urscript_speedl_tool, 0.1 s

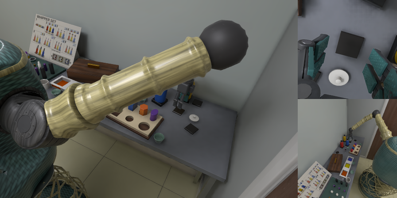R 253 684 834, 0 100 1, 55 -1 83, 72. Base. Camera 765, 7 63 77, 99 -10 0

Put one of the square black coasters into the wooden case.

speedl(in_tool([-0.003, 0.009, 0.017, 0.00, 0.00, 0.00]), a=5)
rq_move(92)
set_base([0.000, 0.000, 0.00])
